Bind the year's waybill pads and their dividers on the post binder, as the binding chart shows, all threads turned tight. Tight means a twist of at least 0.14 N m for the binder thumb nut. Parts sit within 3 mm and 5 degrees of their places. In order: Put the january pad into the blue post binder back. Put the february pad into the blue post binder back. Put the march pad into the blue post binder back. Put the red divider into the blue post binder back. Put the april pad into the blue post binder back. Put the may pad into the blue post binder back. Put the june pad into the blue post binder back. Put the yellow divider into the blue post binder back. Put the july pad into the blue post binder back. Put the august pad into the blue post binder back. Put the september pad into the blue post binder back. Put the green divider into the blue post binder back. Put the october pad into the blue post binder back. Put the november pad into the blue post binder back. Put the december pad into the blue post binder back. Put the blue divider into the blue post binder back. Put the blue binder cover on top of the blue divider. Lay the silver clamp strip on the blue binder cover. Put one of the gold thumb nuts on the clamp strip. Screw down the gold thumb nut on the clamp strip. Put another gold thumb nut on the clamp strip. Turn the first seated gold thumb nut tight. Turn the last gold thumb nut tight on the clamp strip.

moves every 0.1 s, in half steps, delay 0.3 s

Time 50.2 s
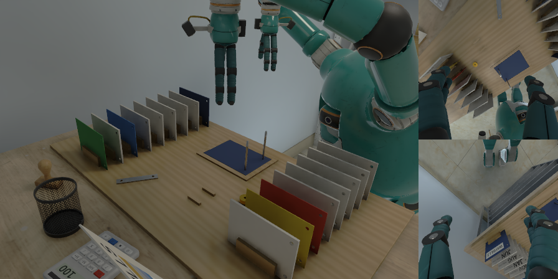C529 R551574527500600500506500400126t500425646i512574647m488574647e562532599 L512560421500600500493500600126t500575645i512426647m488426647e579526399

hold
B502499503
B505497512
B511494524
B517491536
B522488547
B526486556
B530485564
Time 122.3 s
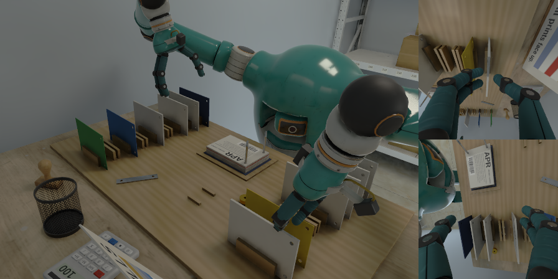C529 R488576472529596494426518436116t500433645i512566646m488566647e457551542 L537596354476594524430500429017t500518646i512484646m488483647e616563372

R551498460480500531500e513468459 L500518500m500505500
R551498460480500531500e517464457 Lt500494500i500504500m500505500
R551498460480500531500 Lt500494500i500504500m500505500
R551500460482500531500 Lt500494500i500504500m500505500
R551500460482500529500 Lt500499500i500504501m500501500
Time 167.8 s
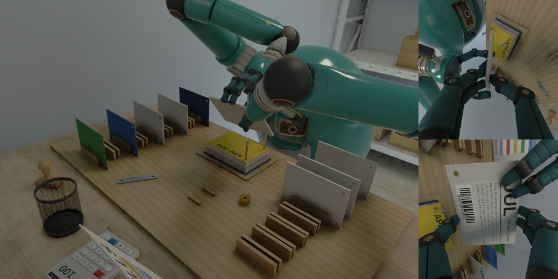C529 R523581432449561439455421458099t500441646i512558647m488558647e486526493 L528573418491556583449568448002t500510645i512491646m488491646e607557374

R499506510508500493500 L514482471492502501500t500510500i500490500m500490500
R497512520515500485500 L526482466484504501500t500505501i500494501m500494501
R494516530523500480500 L536494475474506502500t500512501i500488500m500488500
R494520536528500476500 L546508493466506502500t500505501i500495500m500495500
R495522538530500476500 L550514501462506503500t500512500i500488500m500488500e545472509
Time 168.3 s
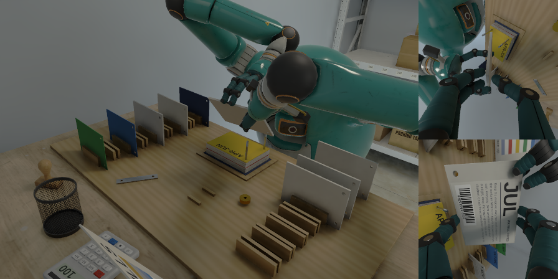C529 R523582434451565442453424455099t500441646i512557647m488558647e484527495 L530570413491559580448566446017t500518644i512484646m488484646e608555374

R495522538530500476500 L550514501462508503500t500503500i500496500m500496500
R493522539530502474500 L550514499462508503500t500510500i500489500m500489500
R493522539528502474500 L548514499464508504500t500504500i500496500m500496500
R495524538528500476500 L542512501468506504500t500511500i500489500m500489500
R494524536530500476500e473524522 L532510502476504502500t500517500i500483500m500483500
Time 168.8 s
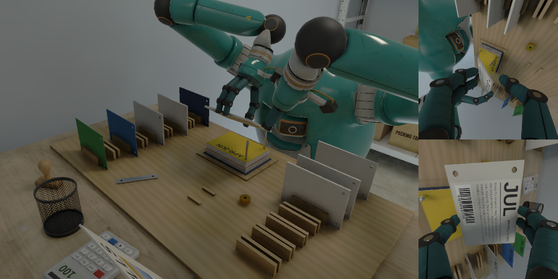C529 R522588445468587463439451438099t500441646i512557647m488558647e474533502 L543573410493582558442544431039t500529645i512472646m488472646e620549376

R492524537530500476500 L516506501488504499500t500523500i500476500m500476500
R492524537528500476500 L504502500496502498500t500525500i500473500m500475500
R494520528523502480500 Li500480500m500480500
R497512520517502487500 Lt500512500
R501506510510500493500 Lt500508499
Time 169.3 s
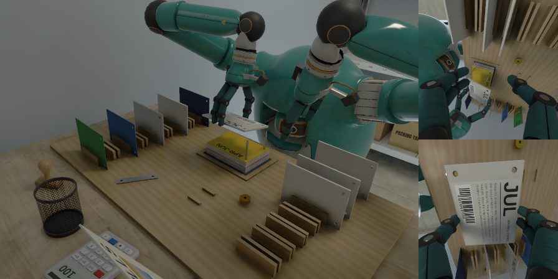C529 R521595456490599489430485430099t500441646i512557647m488558647e466541507 L552576410493592539438527426084t500551646i512450647m488450647e625547377

Lt500505500
Lt500502500
Lt500499500
hold
hold
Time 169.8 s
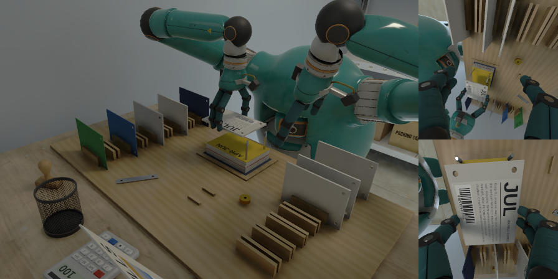C529 R521598460499600499429499429099t500441646i512557647m488558647e464544508 L551576410494592539438527426117t500568645i512435647m488435647e625547377

hold
R513502487
R526506474500502502500
R521508481 L502500498
R508508493
R500508500
R498508502
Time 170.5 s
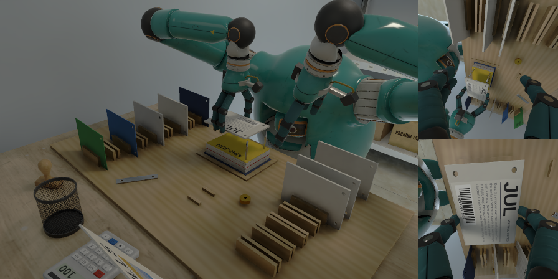C529 R524599456498600499429498430099t500441646i512557647m488558647e467543503 L551576410494592539438527426115t500567645i512435647m488435647e625547377

hold
R500502500
R500502500
R498502498
R500502498
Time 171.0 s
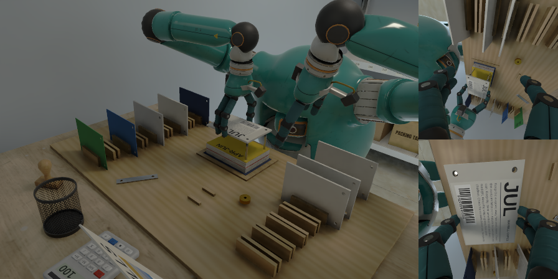C529 R524601456498600499429498430099t500441646i512557647m488558647e466544502 L552576410494592539438527426115t500567645i512435647m488435647e625547377

R502502500
hold
R500502502
hold
hold
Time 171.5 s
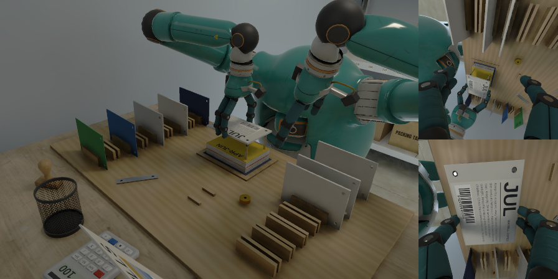C529 R524601456498600499429498430099t500441646i512557647m488558647e466544502 L552576410494592539438527426115t500567645i512435647m488435647e625547377

hold
R500518498
R500538498
R500548500
R500546500t500516501i500487501m500488501
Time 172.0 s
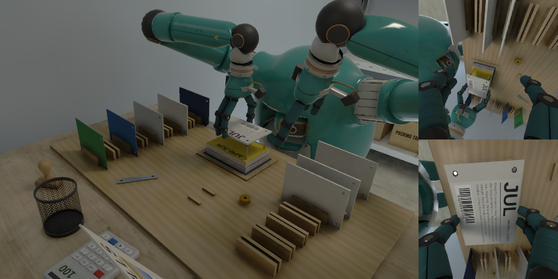C529 R524603456498600499429498430099t500441646i512557647m488558647e466545502 L552576410494592539438527426115t500567645i512435647m488435647e625547377

R500534500t500505501i500496501m500496501
R500520500t500499500i500501500m500501500
R500508500t500498500i500502500m500502500
Rt500497500i500503500m500503500
R500500500t500496500i500504500m500504500
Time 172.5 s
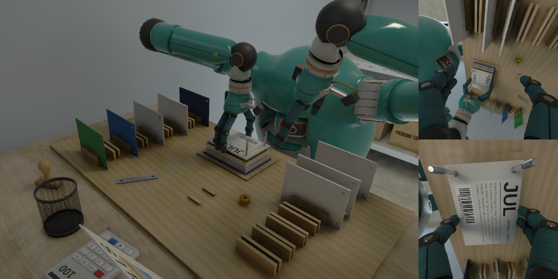C529 R524613456498600499429498430102t500440646i512558647m488559647e465550500 L552576410494592539438527426115t500567645i512435647m488435647e625547377

Rt500494500i500506500m500506500
hold
Rt500498500
R500496500
R500484500
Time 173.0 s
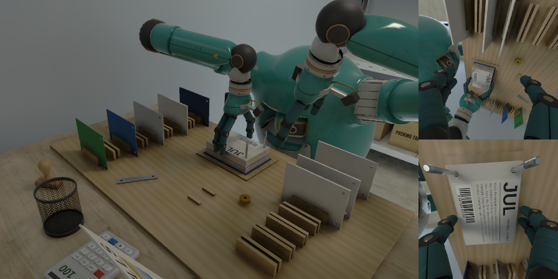C529 R524614456498600499429498430115t500433646i512565647m488565647e465551500 L552576410494592539438527426115t500567645i512435647m488435647e625547377

R500466500t500502500m500501500
R498440502t500507501i500496501m500498501e507464518
R493422509500500498500t500505500i500496500m500497500
R476414524495500492500t500503499m500497499
R455422541489500489500t500507499i500492499m500493499
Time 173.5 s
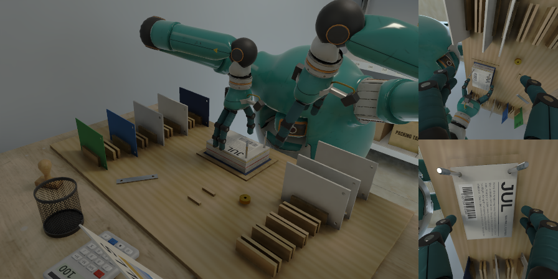C529 R524606456498600499429498430114t500435646i512565647m488566647e466546502 L552576410494592539438527426115t500567645i512435647m488435647e625547377

R434448559485500483500t500508499i500489499m500490499
R423476569483498479500t500508500i500489500m500489500
R417494576481498479500t500506500i500488500m500488500
R415502576481500479500t500505500i500487500m500488500
R415506576481500479500t500505500i500488500m500488500
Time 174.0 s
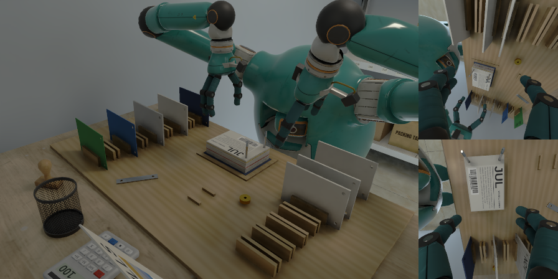C529 R511589468511599488429499430091t500445645i512552646m488555647e458547532 L552576410494592539438527426115t500567645i512435647m488435647e626547377

R417506576481498479500t500507500i500488500m500488500
R417504576481498479500t500508500i500488500m500488500
R415504574481500479500t500509500i500488500m500488500
R415504574481500479500t500508500i500488500m500488500e572504583
R419504572481498479500t500511500i500488500m500488500
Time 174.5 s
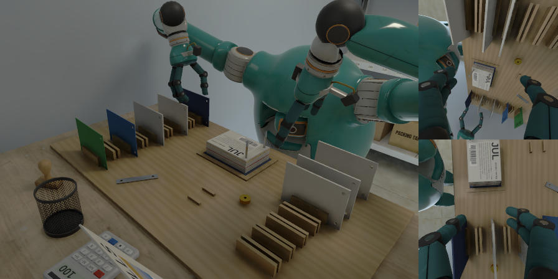C529 R488590489531590469429500429065t500454646i512535647m488538647e471555580 L552576410494592539438527426115t500567645i512435647m488435647e626547377

R430504563483498483500t500512500i500488500m500488500
R447506548489498489500t500512500i500495500m500489500
R472502524494500494500t500512500i500495500m500494500
Rt500512500m500496500
Rt500503499i500495499m500496499
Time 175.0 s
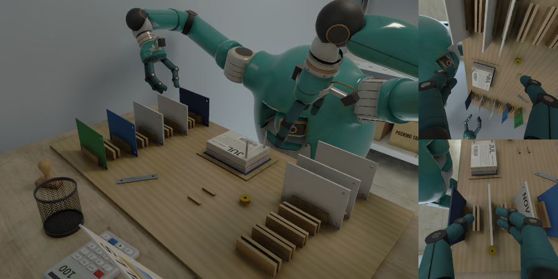C529 R469591507545577455430500429033t500470646i512519647m488520647e484556594 L552576410494592539438527426115t500567645i512435647m488435647e626547377

Rt500501500i500499500m500499500
Rt500503499i500498499m500498499
Rt500511497i500494498m500494498
Rt500501500i500501500m500501500
Rt500501500i500500501m500499500
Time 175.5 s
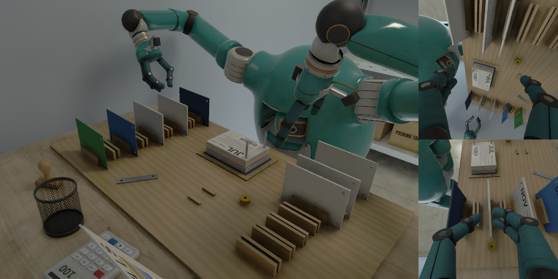C529 R468591508546576454429500429020t500478645i512515646m488516646e485556594 L552576410494592539438527426115t500567645i512435647m488435647e626547377

Rt500498502i500504501m500503501
Rm500502501
R500508500 L498500504498500502500
R498526498 L491498513492500505500
R496544498 L481498521483500509500
R498548498 L470498534473500514500
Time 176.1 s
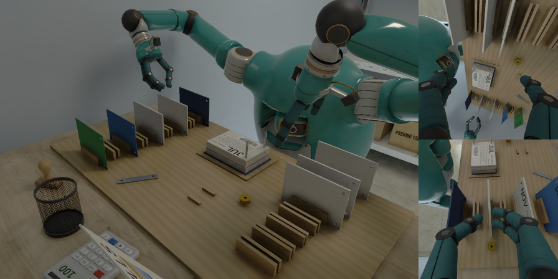C529 R468591508546576454429500429017t500482646i512516646m488516646e485556594 L552576410494592539438527426115t500567645i512435647m488435647e626547377

R498542500t500505500i500496500m500495500 L467496542469500516500
R500528500 L465496544467498516500
R500514500t500506500i500496500m500495500 L463498545467498516500
R500506500t500506500i500496500m500494500 L463498545467500516500e459460521
Rt500505500i500496500m500495500 L465498544467500516500
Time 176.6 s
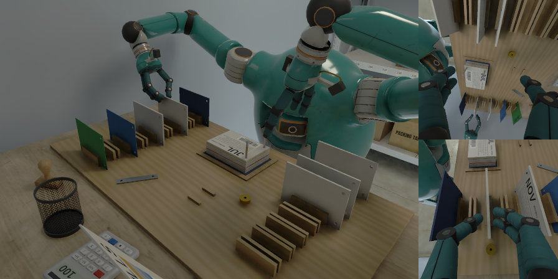C529 R467602507546576455429500429013t500484646i512515646m488514647e484556594 L545576418483597518437503423115t500567645i512435647m488435647e619541379

Rt500506500i500496500m500494500 L465498544467500518500
Rt500500499i500496500m500499499 L465500544467500518500
Rt500500499i500498500 L465500544467500516500
Rt500509496i500495498m500492497 L465500544467500516500e422474537
Rt500519491i500489495m500485494 L465500544465498516500
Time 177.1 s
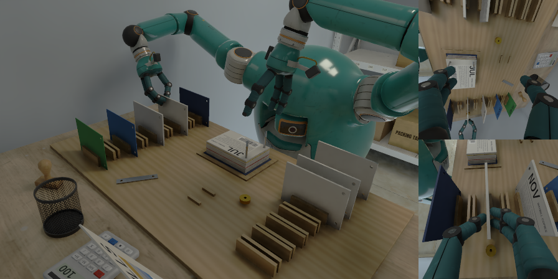C529 R467603507546576454429500429002t500491646i512510647m488509648e484556594 L535575429467594487439469427115t500567645i512434647m488435647e606530387

R500492500t500527485i500483491m500479490 L463500543467498516500
R504464498i500482490 L465500542467500518500
R511436489i500482491 L469500540469500516500
R526420474 L478500528479500511500
R539412461 L489500515488500505500
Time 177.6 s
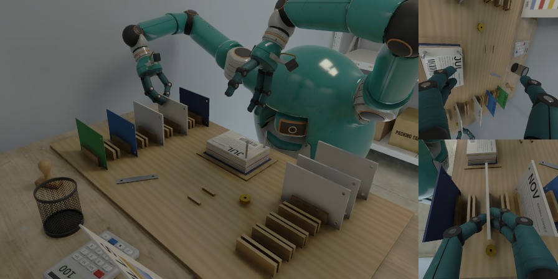C529 R467601507546576455429500429000t500492645i512509646m488508647e485556594 L524575440454579459447438442115t500567645i512434647m488435647e586521401

R545410455502498498500 L496500504
R542418447504498496500
R533444432511500487500
R522470418521500479500
R512494413526500474500e426504391
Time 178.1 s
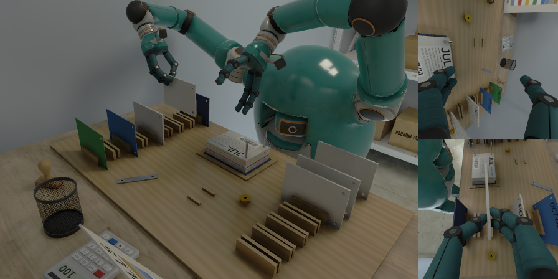C529 R476579498546577456430501429000t500492645i512508646m488508647e477555587 L520575445449568448452427451115t500567645i512434647m488435647e579518409

R508508415526500472500e441504392
R508510417526500472500
R510512417526500472500
R520510412526502474500 L500502500
R536506411526502474500
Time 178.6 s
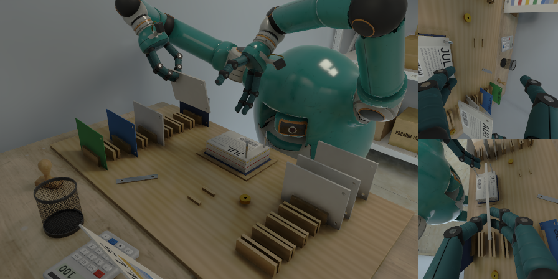C529 R481574476562573472433531432000t500492645i512509646m488508647e459556558 L520575445449569448452427451115t500567645i512434647m488435647e580518409

R556498414524500476500
R567492421521500481500
R568490437515500485500
R555492456509502489500e502514446
R531494480504502494500e500514472
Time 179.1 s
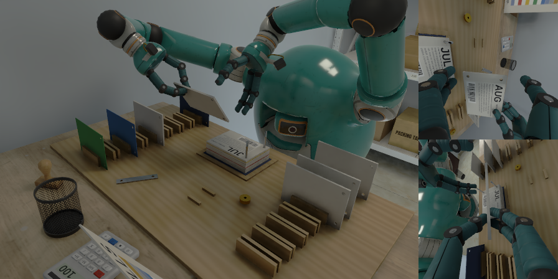C529 R492575453579561489445561444000t500492645i512509646m488508647e454560528 L520575445449569448452427451115t500567645i512434647m488435647e579519409

R508498495e498512494
Re498504502 Le498494502
hold
hold
hold
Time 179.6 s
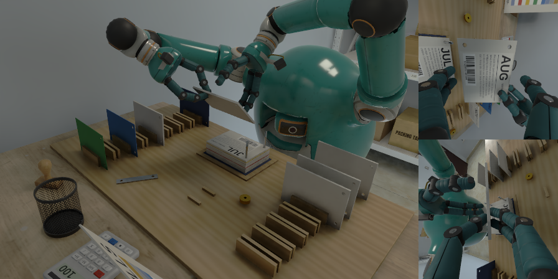C529 R501573445582556492449568448000t500492645i512509646m488508647e454562521 L520574445449568448452427451115t500567645i512434647m488435647e579518409

hold
L496508498504500498500
L490518495506498496500
L485524489
L483522487t500496500i500503499m500503499
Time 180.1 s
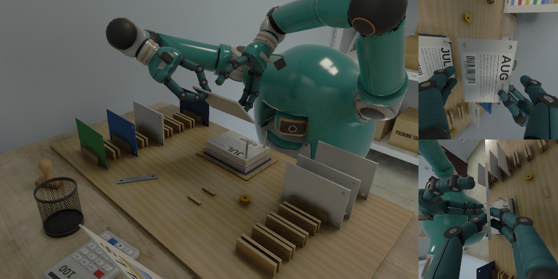C529 R501573445582556492449568448000t500492645i512509646m488508647e454562521 L520575445449569448452427451115t500567645i512434647m488435647e579519408

L489514491t500488500i500511499m500511499
Rt500523486i500481490m500479489 Li500511500m500511500
L502500498t500498500i500501500m500501500
Lt500495502i500503502m500503502
Lt500486502i500510502m500510502
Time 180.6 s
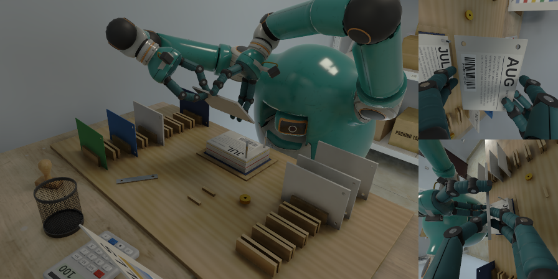C529 R501573445582556492449568448000t500492645i512509646m488508647e454562521 L517580443451571449451429449102t500560646i512441646m488441646e577522407

Lt500480502i500515502m500515502
hold
Lt500479500i500517500m500517500
hold
Lt500479500
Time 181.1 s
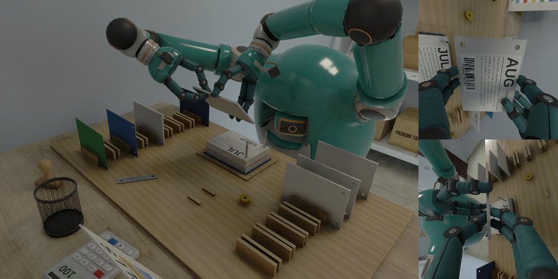C529 R501573445582556492448568448000t500492645i512509646m488508647e454562521 L517580443451571449451429449100t500559646i512442647m488442647e577522406

Rt500518491i500485493m500484493 Li500516501m500516501
Rt500506497i500495498m500494498
R498498500t500499500i500501500m500501500e498510498
R496498500t500498500i500502500m500502500e498514496
R496498500t500497500i500503500m500503500e498512496
R490494501t500497499i500504499m500504499 L500500500
R482488503t500496500i500503500 L500500502502500498500
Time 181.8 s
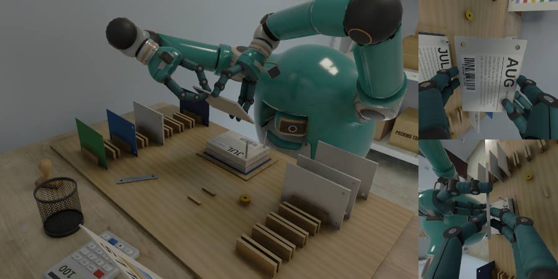C529 R501573445582556492449568448002t500490646i512510647m488509647e454564521 L517580443451571449451429449099t500559646i512443647m488443647e577522406

R469482516498498506500t500489500i500511500m500511500 L503508508509500491500
R458482529497496516500t500495500i500504500m500504500 L507518516517500483500
R465494544498494526500t500489500i500510500m500510500 L509524519525502478500e497516488
R476508558496494534500t500496500i500503500m500503500 L510526523528502474500
R482514565495494538500t500489500i500511500m500511500 L512528523528500472500
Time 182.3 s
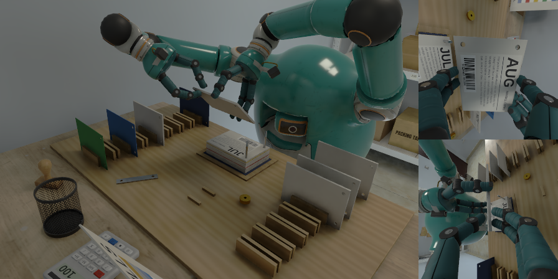C529 R495570447581559492447566447018t500482646i512517646m488517647e454562522 L518581444454575453448434446099t500559646i512442647m488442647e576523405

R482514565495492538500t500497500i500504500m500504500e504476560 L510528523526500474500
R482516563497492538500t500490500i500511500m500511500e506478556 L510530523528500474500
R484516561496492536500t500497500i500504500m500504500e508482556 L510530523528502472500
R488512553496494530500t500489500i500511500m500511500 L510530523528502472500
R489510541498496524500t500484500i500516500m500516500 L510530523526500474500
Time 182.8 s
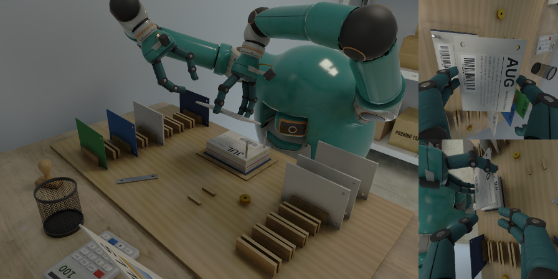C529 R488573464558581493432544441037t500473646i512527646m488526647e455556537 L521589451475593475435464433099t500559646i512442647m488442647e573530401

R494504522499498514500t500476500i500523500m500523500 L509524519523500478500
Rt500472500i500526500m500527500 L507520514519500483500
R500500500t500479500i500521500m500522500 L502510506511500491500
Rt500487499i500514499m500514499 L500504502
Rt500494499
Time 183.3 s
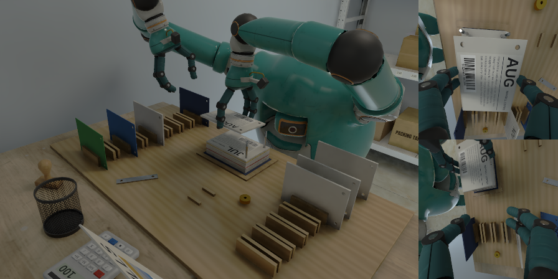C529 R485576474539592493426526438080t500451646i512548647m488548647e456554545 L524597457498600498430498429099t500559646i512442647m488442647e569540397

hold
Rt500499500i500501500
hold
hold
hold
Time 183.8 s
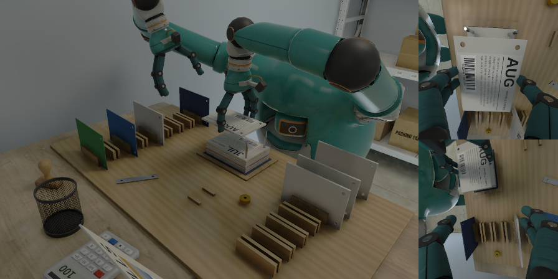C529 R485576474539592493427527438116t500433645i512566646m488566647e456554545 L525598458501600501430502429099t500559646i512442647m488442647e568541397

L515502485498500500500
L528506472
L521508479498500502500
L506508494
L500508500
L500508500
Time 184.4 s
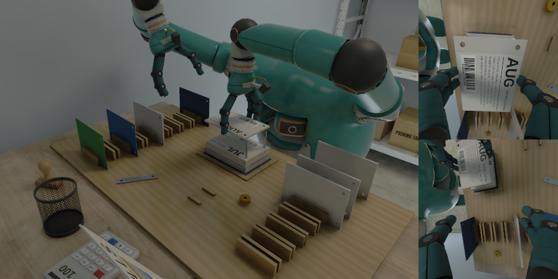C529 R485576474539592493427527438116t500433646i512566646m488566647e456554545 L528599454500600500430500429099t500559646i512442647m488442647e572541393

L500506500
hold
L498502500
hold
L500502500
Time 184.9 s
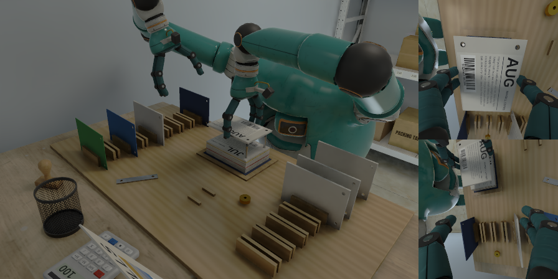C529 R485576474539592493427527438116t500433646i512566646m488566647e456554545 L528601454500600500430500429099t500559646i512442647m488442647e572542393

L502500500
L502500500
L500502502
hold
hold
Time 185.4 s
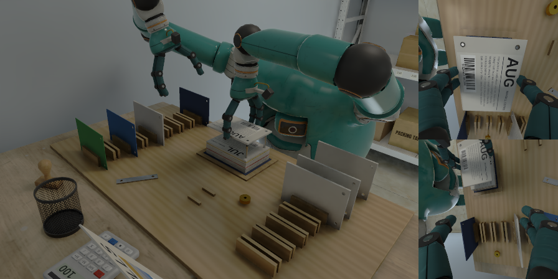C529 R485576474539592493427527438116t500433646i512566646m488566647e456554545 L528601454500600500430500429099t500559646i512442647m488442647e572542393

hold
L500516500
L500534500
L500544500
L500542500t500484501i500512501m500512501
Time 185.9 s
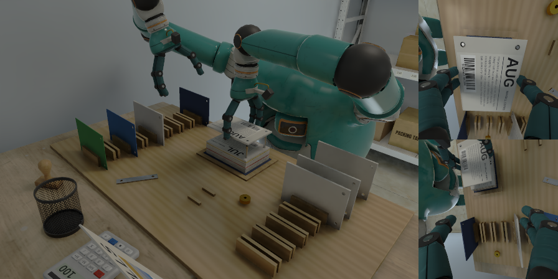C529 R485576474539592493427527438116t500433646i512566646m488566647e456554545 L528603454500600500430500429099t500559646i512442647m488442647e571543393

L500532500t500495501i500504501m500504501
L500518500t500501500i500499500m500499500
L500508500t500502500i500498500m500498500
Lt500503500i500497500m500497500
Lt500504500i500496500m500496500
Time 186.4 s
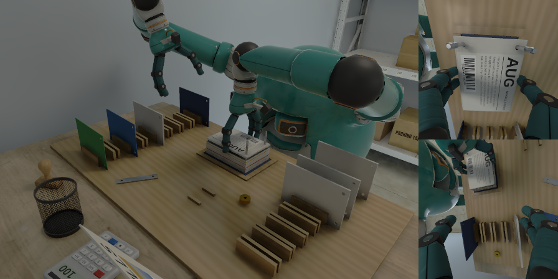C529 R485576474539592493427527438116t500433646i512566646m488566647e456554545 L528612454500600500430500429102t500560646i512441647m488441647e569547392

Lt500506500i500494500m500494500
hold
Lt500502500
L500496500
L500484500
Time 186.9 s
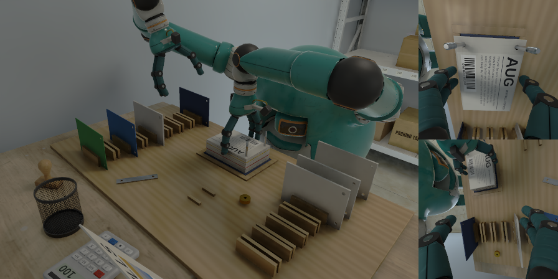C529 R485576474539592493427527438116t500433646i512566646m488566647e456554545 L528613454500600500430500429115t500567646i512435647m488435647e569548392

L500466498
L504436498e520464505
L511412491502500502500e534456502
L533410478506500506500
L553424460511500511500t500495500i500505500m500504500
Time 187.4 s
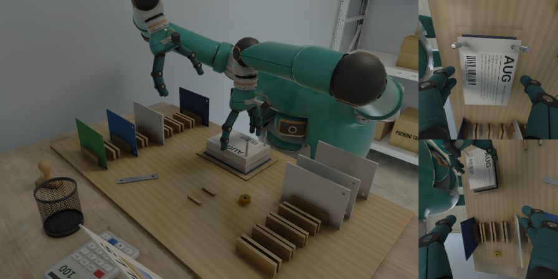C529 R485576474539592494427527438116t500433646i512566646m488566647e456554545 L529605454500600500430500429116t500567646i512434647m488434647e572543392

L572452443515500515500t500488500i500511500m500511500
L586476434519500517500i500511500m500511500
L591492430519502519500t500492500i500511500m500511500
L592498432519500519500t500495500i500511500m500511500
L590498434519500517500t500496500i500511500m500511500
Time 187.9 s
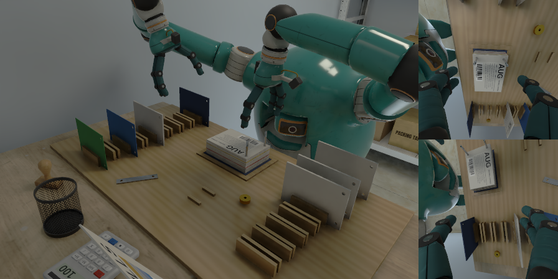C529 R485576474539592493427527438116t500433646i512566646m488566647e456554545 L544587442488599512430500429098t500558646i512443647m488443647e600542380

L588498434517500517500t500495500i500511500m500511500
L588500438517500517500t500493500i500512500m500512500
L588504444517500517500t500491500i500512500m500512500
L595508453517500517500t500491500i500512500m500512500e657516624
L602514461519500517500t500491500i500512500m500512500
